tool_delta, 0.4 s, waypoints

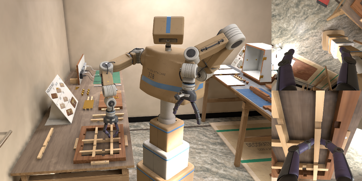R -166 816 1356, -1 100 -3, 99 1 10, 9, tips 0 -12 145, 0 13 146. L 244 540 1070, 0 100 0, -65 0 76, 126, tips 0 75 146, 0 -74 147. Base. Camera 849, 0 35 94, 100 1 0

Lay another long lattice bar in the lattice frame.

R501500504500500500491t500531482i500455467 L500500500 B500500500
